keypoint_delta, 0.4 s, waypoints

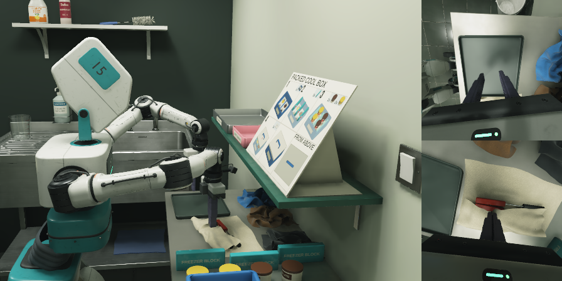R 15 643 1349, 0 100 1, 35 0 -94, 2. L -38 587 1572, 0 100 0, 95 0 32, 44. Base. Camera 673, 0 24 97, 100 -1 0

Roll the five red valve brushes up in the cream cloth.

R482480494522498503519498511
